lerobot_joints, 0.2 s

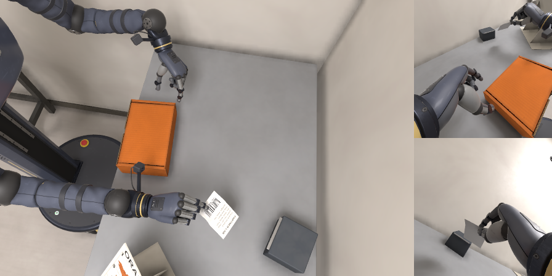R joints 6 -2 -3 88 0 5 -2, 651 -169 977, 88 5 -47, 47 3 88, 0, tips 15 42 123, 17 53 125, 7 44 64, -10 42 57, -22 41 52. L joints 4 27 -2 108 60 -74 -2, 468 193 930, -15 -45 -88, -93 37 -3, 47, tips 15 -4 124, 15 -89 126, 6 -44 74, -10 -40 66, -22 -39 59. Torso joints 800. Base. Camera 670 -309 1732, -5 41 -91, 98 18 2
{"right_j1.pos": 5.6, "right_j2.pos": -1.9, "right_j3.pos": -3.1, "right_j4.pos": 88.2, "right_j5.pos": -0.1, "right_j6.pos": 5.1, "right_j7.pos": -1.6, "right_grip.pos": 0, "right_thumb_x.pos": 15.1, "right_thumb_y.pos": 41.9, "right_thumb_z.pos": 123.2, "right_index_x.pos": 16.8, "right_index_y.pos": 53.4, "right_index_z.pos": 124.7, "right_middle_x.pos": 6.7, "right_middle_y.pos": 44.2, "right_middle_z.pos": 64.5, "right_ring_x.pos": -9.8, "right_ring_y.pos": 42.0, "right_ring_z.pos": 57.4, "right_little_x.pos": -21.9, "right_little_y.pos": 41.1, "right_little_z.pos": 52.1, "left_j1.pos": 4.0, "left_j2.pos": 26.6, "left_j3.pos": -1.5, "left_j4.pos": 107.5, "left_j5.pos": 59.7, "left_j6.pos": -73.9, "left_j7.pos": -1.9, "left_grip.pos": 49, "left_thumb_x.pos": 15.3, "left_thumb_y.pos": -4.5, "left_thumb_z.pos": 124.3, "left_index_x.pos": 14.8, "left_index_y.pos": -89.2, "left_index_z.pos": 125.6, "left_middle_x.pos": 6.0, "left_middle_y.pos": -43.7, "left_middle_z.pos": 74.4, "left_ring_x.pos": -9.6, "left_ring_y.pos": -40.1, "left_ring_z.pos": 65.6, "left_little_x.pos": -21.5, "left_little_y.pos": -39.4, "left_little_z.pos": 59.1, "t1.pos": 799.7, "forward.pos": 0.0, "left.pos": 0.0, "turn_left.pos": 0.0}

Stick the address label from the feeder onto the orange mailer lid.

{"right_j1.pos": 6.0, "right_j2.pos": -1.9, "right_j3.pos": -3.0, "right_j4.pos": 87.6, "right_j5.pos": -0.1, "right_j6.pos": 5.2, "right_j7.pos": -1.6, "right_grip.pos": 0, "right_thumb_x.pos": 16.0, "right_thumb_y.pos": 45.5, "right_thumb_z.pos": 122.1, "right_index_x.pos": 17.4, "right_index_y.pos": 49.1, "right_index_z.pos": 123.1, "right_middle_x.pos": 6.7, "right_middle_y.pos": 44.1, "right_middle_z.pos": 64.5, "right_ring_x.pos": -10.7, "right_ring_y.pos": 42.8, "right_ring_z.pos": 56.6, "right_little_x.pos": -21.6, "right_little_y.pos": 41.1, "right_little_z.pos": 52.2, "left_j1.pos": 4.4, "left_j2.pos": 26.5, "left_j3.pos": -1.7, "left_j4.pos": 107.0, "left_j5.pos": 59.6, "left_j6.pos": -73.9, "left_j7.pos": -2.0, "left_grip.pos": 49, "left_thumb_x.pos": 15.2, "left_thumb_y.pos": -4.6, "left_thumb_z.pos": 124.3, "left_index_x.pos": 14.9, "left_index_y.pos": -88.5, "left_index_z.pos": 125.3, "left_middle_x.pos": 6.0, "left_middle_y.pos": -43.7, "left_middle_z.pos": 73.8, "left_ring_x.pos": -9.6, "left_ring_y.pos": -40.1, "left_ring_z.pos": 65.3, "left_little_x.pos": -21.3, "left_little_y.pos": -39.4, "left_little_z.pos": 59.0, "t1.pos": 799.7, "forward.pos": -44.1, "left.pos": 0.0, "turn_left.pos": 0.0}
